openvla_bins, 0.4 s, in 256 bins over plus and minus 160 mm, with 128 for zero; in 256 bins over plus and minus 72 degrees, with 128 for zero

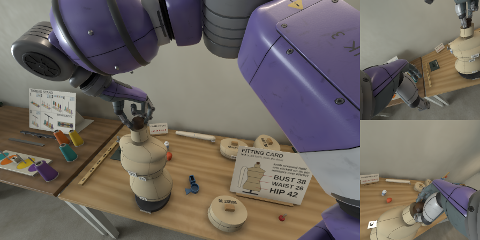R -128 3 384, 2 81 59, 81 -36 46, 28, tips 13 25 124, 24 67 125, 6 70 126, -10 44 56. L -421 89 230, 0 82 57, 4 57 -82, 66, tips 15 -6 125, 24 -87 125, 6 -88 125, -10 -40 66. Base. Camera 646, 0 -82 -57

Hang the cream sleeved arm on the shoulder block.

165 100 122 128 128 128 141 130 119 128 128 137 129 128 135 127 128 126 135 128 128 128 128 128 128 177 128 128 128 128 128 128 128 128 128 128 128 128 128 128 128
